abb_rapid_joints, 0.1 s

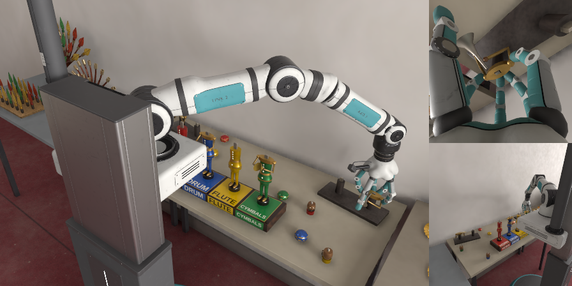R joints 43 72 51 2 54 -34, 591 -489 78, 5 -2 -100, 98 -17 5, 75, tips 0 -107 138, 38 -11 149, 8 12 147, -9 12 147, -41 -13 149. Torso joints 743. Base. Camera -527 -656 905, 68 51 -53, 60 -80 0
MoveAbsJ [43.2,72.5,50.7,1.8,53.9,-34.3], vmax, fine, tool0;
g_MoveTo 75.3;
Set_thumb [0.0,-107.4,137.9];
Set_index [38.3,-11.4,148.9];
Set_middle [7.9,12.4,147.0];
Set_ring [-8.8,12.1,146.8];
Set_little [-41.0,-12.5,149.2];
Set_torso [743.4];
Set_base [0.0,0.0,0.0];

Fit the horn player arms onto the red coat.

MoveAbsJ [42.9,73.1,48.9,0.8,56.1,-33.5], vmax, fine, tool0;
g_MoveTo 74.1;
Set_thumb [0.0,-107.6,137.7];
Set_index [29.4,-9.5,146.7];
Set_middle [7.5,11.8,146.8];
Set_ring [-8.7,10.3,146.0];
Set_little [-32.0,-10.6,147.3];
Set_base [0.1,0.0,0.0];
